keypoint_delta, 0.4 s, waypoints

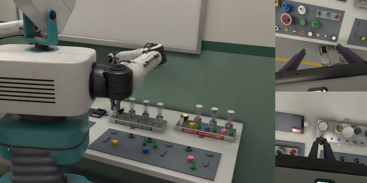R -95 597 1401, 0 100 0, 92 0 -39, 17. L -405 428 1228, 0 100 0, 100 0 -9, 128. Base. Camera 1435, 1 34 94, 100 -3 0

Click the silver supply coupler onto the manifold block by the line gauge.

R500517500515500494485499507 B500500500
